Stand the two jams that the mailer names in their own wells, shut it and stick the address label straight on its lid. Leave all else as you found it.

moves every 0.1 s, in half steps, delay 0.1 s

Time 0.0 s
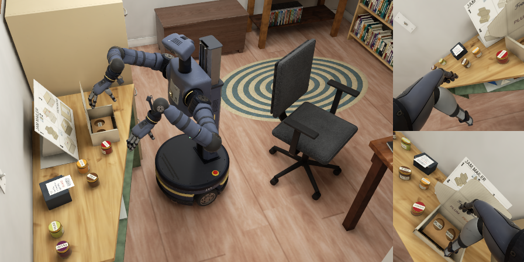C544 R379821635500600500411500455096t515488623i521606624m504606625r487607622l472604602e384802721 L435823567500600500589500545096t515512623i521394624m504394625r487393622l472396602e519825569

hold
R500496500 L500496500
R500488500e500488500 L500488500e500488500
R500474500e500474500 L500474500e502474501
R501462503e500462500 L501462503e500462500
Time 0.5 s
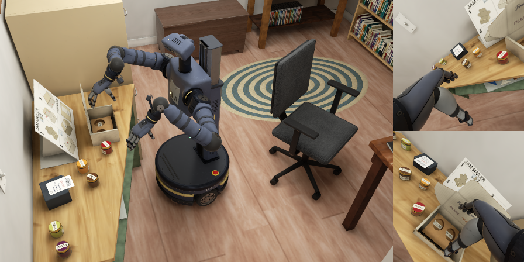C544 R379819635500600500411500455096t515488623i521606624m504606625r487607622l472604602e384799721 L435820567500600500589500545096t515512623i521394624m504394625r487393622l472396602e519822569

R501452503e502456501 L501452503e496458500
R500450500e503454499 L500450500e496456500
R500454500e501458498 L500454500e498458499
R500456500e500458500 L500456500e498456499
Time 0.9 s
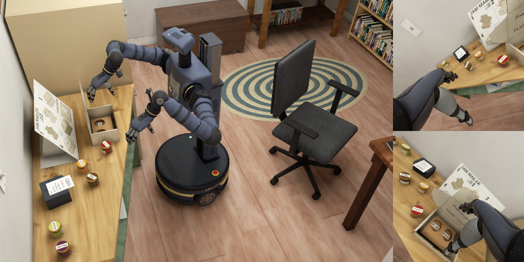C544 R379808635500600500411500455096t515488623i521606624m504606625r487607622l472604602e385790721 L435810567500600500589500545096t515512623i521394624m504394625r487393622l472396602e518813569

R500456500e500456500 L499456502e500456500
R500456500e500456500 L499456502e500456500
R500458500e500456500 L500456500e500456500
R500458500e499458502 L500458500e500458500
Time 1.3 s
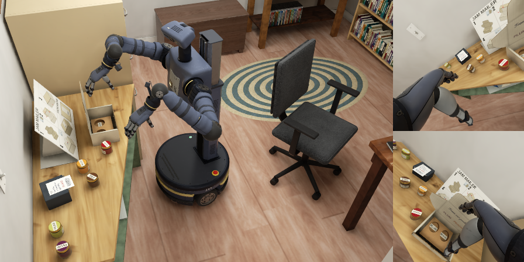C544 R379799635500600500411500455096t515488623i521606624m504606625r487607622l472604602e385780721 L435801567500600500589500545096t515512623i521394624m504394625r487393622l472396602e518803569

R499458502e499458502 L500458500e502458501
R499458502e499458502 L500458500e502458501
R500458500e500458500 L500456500e500458500
R500458500e500458500 L500458500e500458500
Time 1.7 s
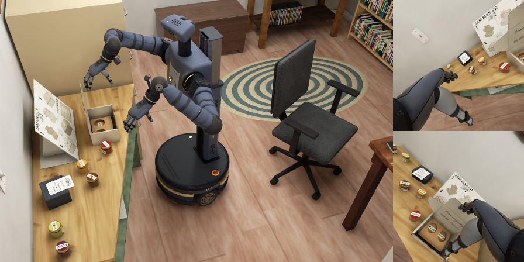C544 R379790635500600500411500455096t515488623i521606624m504606625r487607622l472604602e385771721 L435792567500600500589500545096t515512623i521394624m504394625r487393622l472396602e518794569

R500458500e500458500 L500460500e500458500
R500458500e500458500 L502458501e502458501
R502462501e497460501 L501462503e503460499
R502472501e495468502 L499472502e506466501
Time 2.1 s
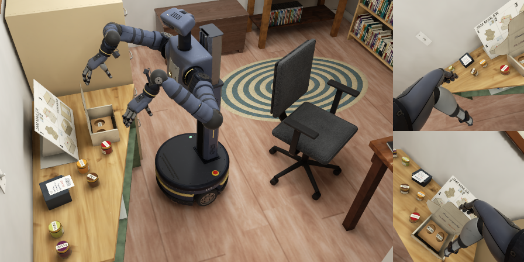C544 R379781635500600500411500455096t515488623i521606624m504606625r487607622l472604602e385763721 L435783567500600500589500545096t515512623i521394624m504394625r487393622l472396602e518786569

R499486502e496482503 L500486500e506480501
hold
hold
hold
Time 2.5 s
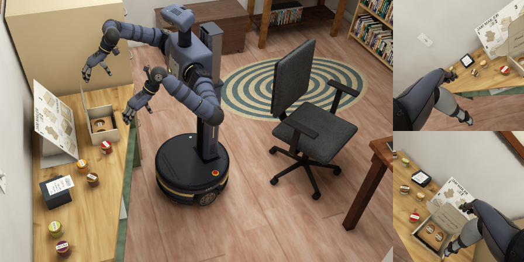C544 R379780636500600500411500455096t515488623i521606624m504606625r487607622l472604602e384760721 L435782567500600500589500545096t515512623i521394624m504394625r487393622l472396602e519783569

hold
hold
B500500502
B500500507
B500500516
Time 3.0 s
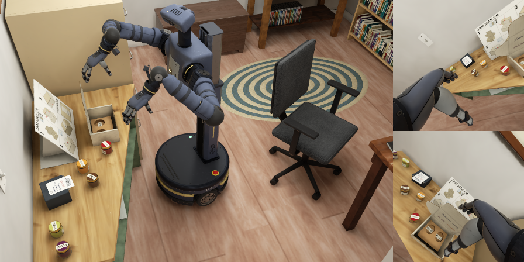C544 R379780635500600500411500454096t515488623i521606624m504606625r487607622l472604602e384760720 L436781567500600500589500546096t515512623i521394624m504394625r487393622l472396602e520783570

B500500524
R504498497 B500500532
L503500499 B500500539
L503500499 B500500546
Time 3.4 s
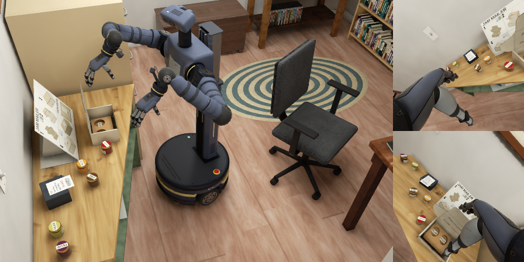C544 R386780625500600500416500446096t515488623i521606624m504606625r487607622l472604602e384760710 L449781562500600500584500554096t515512623i521394624m504394625r487393622l472396602e532783572

B500500552
B500500558
B500500563
R503500499 B500500569
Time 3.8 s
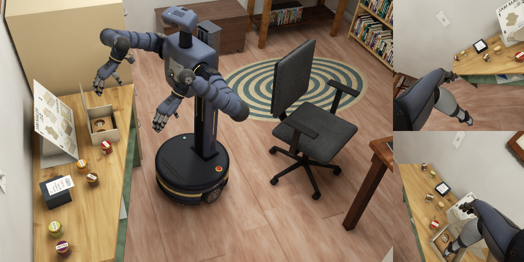C544 R402780608500600500426500433096t515488623i521606624m504606625r487607622l472604602e385760692 L474781557500600500574500567096t515512623i521394624m504394625r487393622l472396602e554783581

L502498501 B500500573
B500500577
B500500580
L502500501 B500500583
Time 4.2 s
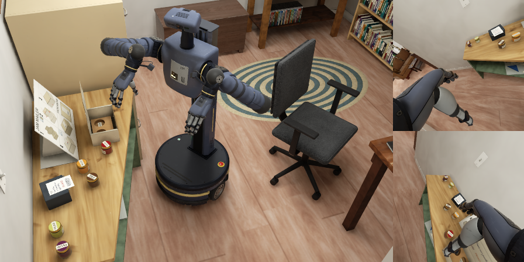C544 R427780589500600500443500418096t515488623i521606624m504606625r487607622l472604602e392760667 L509781556500600500557500582096t515512623i521394624m504394625r487393622l472396602e581783597

B500500585
B500500586
B500500586
B500500585
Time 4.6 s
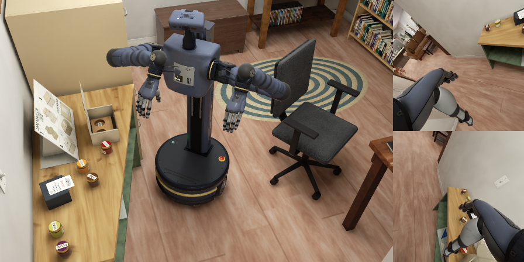C544 R459780576500600500465500406096t515488623i521606624m504606625r487607622l472604602e405760643 L547782564500600500535500594096t515512623i521394624m504394625r487393622l472396602e606783623

L499498502 B500500584
B500500583
B500500580
B500500576
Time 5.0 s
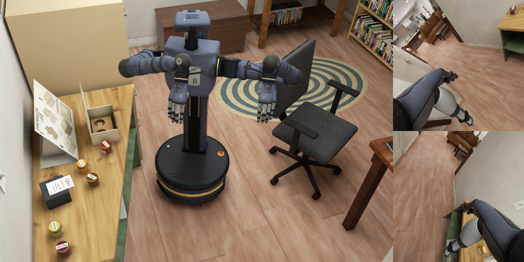C544 R492780571500600500489500401096t515488623i521606624m504606625r487607622l472604602e424760623 L580781581500600500511500599096t515512623i521394624m504394625r487393622l472396602e624783653

B500500572
B500500568
B500500563
B500500556
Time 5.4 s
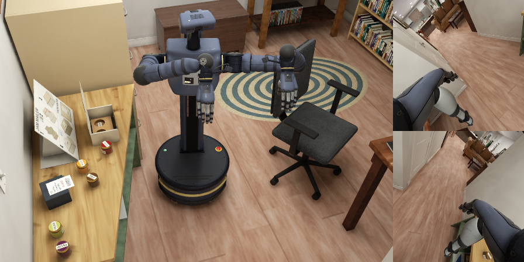C544 R520780574500600500509500400096t515488623i521606624m504606625r487607622l472604602e442760610 L604781601500600500491500600096t515512623i521394624m504394625r487393622l472396602e632783680

L498500499 B500500550
L496500498 B500500543
B500500537
R496498498 B500500529
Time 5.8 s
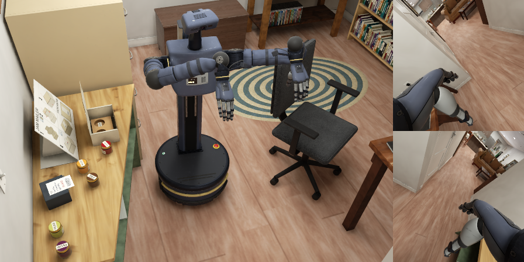C544 R537780578500600500522500403096t515488623i521606624m504606625r487607622l472604602e456760604 L617781617500600500478500597096t515512623i521394624m504394625r487393622l472396602e635783698

L498498499 B500500522
B500500514
R496500498 L497498496
B505500501
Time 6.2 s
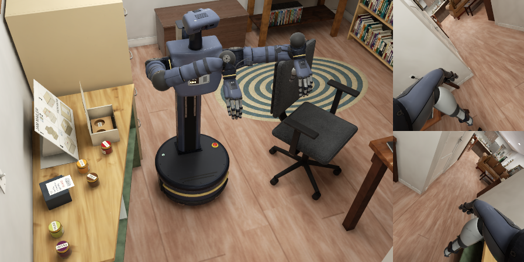C544 R543779580500600500527500404096t515488623i521606624m504606625r487607622l472604602e460760603 L621781622500600500473500596096t515512623i521394624m504394625r487393622l472396602e635783705

B516500499
L499502497 B528500499
B539500500
B549500500
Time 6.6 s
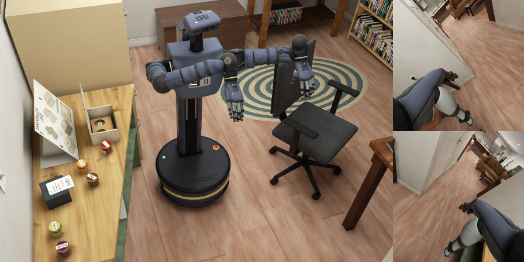C544 R545779571500600500527500404096t515488623i521606624m504606625r487607622l472604602e463760593 L623781612500600500473500596096t515512623i521394624m504394625r487393622l472396602e638783694

B557500500
B562500500
B566500500
R500502500 B567500500
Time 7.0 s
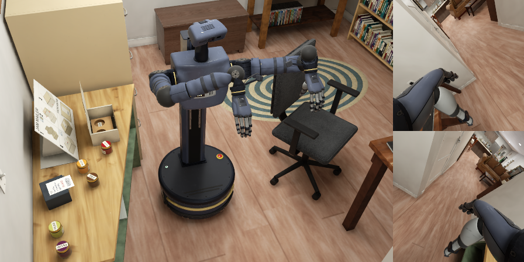C544 R552779545500600500527500404096t515488623i521606624m504606625r487607622l472604602e470760568 L630781587500600500473500596096t515512623i521394624m504394625r487393622l472396602e645783670

B565500500
L500500500 B561500500
B555500500
B547500500
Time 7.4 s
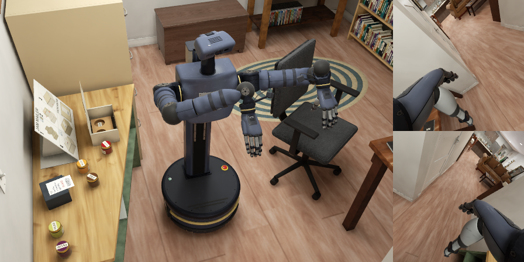C544 R559780520500600500527500404096t515488623i521606624m504606625r487607622l472604602e477760542 L637782561500600500473500596096t515512623i521394624m504394625r487393622l472396602e652783644

B537500500
B526500500
B513500500
B503500498
